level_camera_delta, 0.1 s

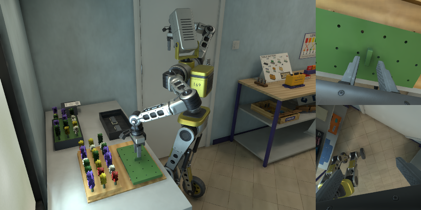R 115 364 1923, 0 100 0, 45 0 89, 110. L -108 757 1051, 0 100 0, -40 0 91, 36. Base. Camera 839, 0 41 91, 100 0 0

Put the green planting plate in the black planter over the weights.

R500500500 L500502500500500500500 B500500500
